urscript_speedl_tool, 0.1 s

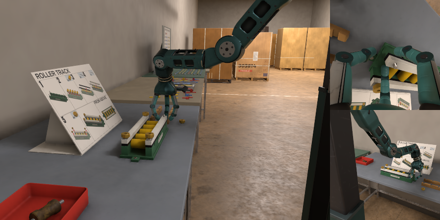R 1 293 1102, -1 98 -21, -16 -21 -97, 42, tips 0 -29 153, 26 15 152, -25 15 153. Base. Camera 349, 0 23 97, 100 0 0

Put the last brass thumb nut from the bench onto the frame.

speedl(in_tool([0.019, -0.016, -0.076, 0.09, -0.01, -0.27]), a=5)
rq_move(183)
set_thumb([0.000, 0.000, 0.000])
set_index([0.000, 0.000, 0.000])
set_middle([0.000, 0.000, 0.000])
set_base([0.000, 0.000, 0.00])
